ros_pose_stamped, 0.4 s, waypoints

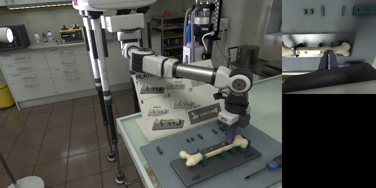R 909 82 93, 0 0 -100, -13 99 0, 7. Base. Camera 1256 -398 552, -82 35 -45, 43 90 -7
pose: {position: {x: 0.9091, y: 0.0820, z: 0.0928}, orientation: {x: -0.066, y: 0.998, z: -0.001, w: 0.001}}
gripper: {position: 0.0074}
base: {forward: 0.0000, left: 0.0000, turn_left: 0.000}

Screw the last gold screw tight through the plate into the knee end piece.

pose: {position: {x: 0.9092, y: 0.0818, z: 0.0927}, orientation: {x: 0.329, y: 0.944, z: -0.001, w: 0.001}}
gripper: {position: 0.0001}
